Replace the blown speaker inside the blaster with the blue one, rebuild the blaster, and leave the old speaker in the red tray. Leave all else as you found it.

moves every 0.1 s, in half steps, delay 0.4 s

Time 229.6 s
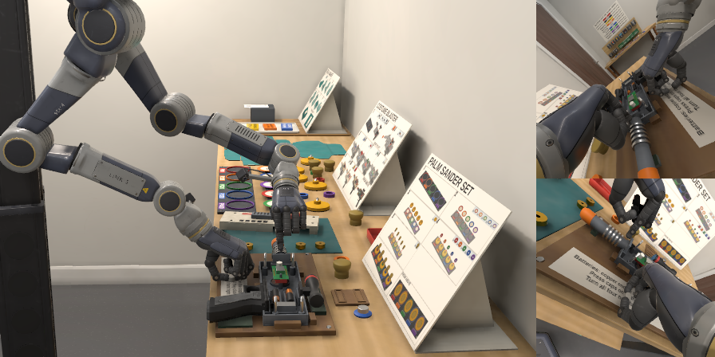C516 R483655591508600500600492504002t517534606i518558608m506544565r490542558l479541553e381577579 L509640608502593463496537593000t521456580i517452625m506456574r490460566l478461559e442578670

Rt500494502i499506500m500500502r500500502l501500501
Rt500495501m500499505r500499504
Rt500496500i499503499m500500506r500499503l501498504
Rm500500506l500499503
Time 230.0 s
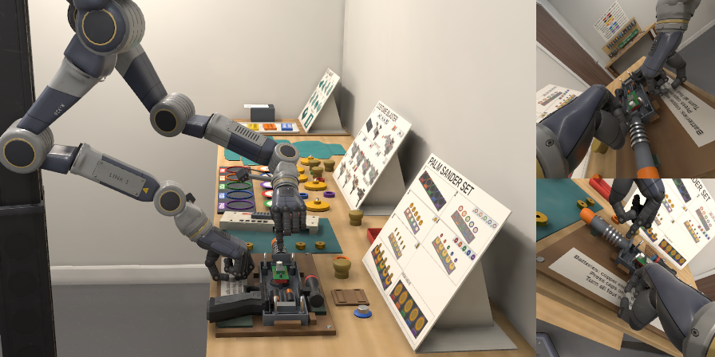C516 R483655591508600500600492504006t517532606i518560608m506544564r490542557l478541552e382577579 L510640608501593463496537593000t521456580i517452625m506456574r490460566l478461559e442578670

Rm500500505r500500502l501497504
Rl501498503
Rt500499501r500500502l501499503
Ri500499500m500500501r500500502
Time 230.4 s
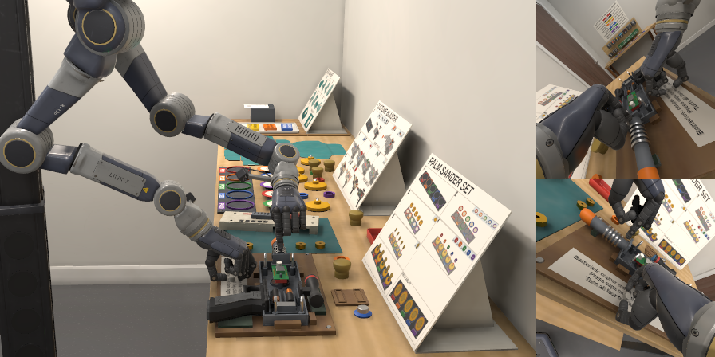C516 R483655591508600500600492504012t517527606i517565608m506544570r490541561l478540555e382577579 L509640608501593463496537593000t521456580i517452625m506456574r490460566l478461559e442578670

Rr500500502
Rr500500502l500501501
Rt500500501r500500502 L500500500
hold
hold
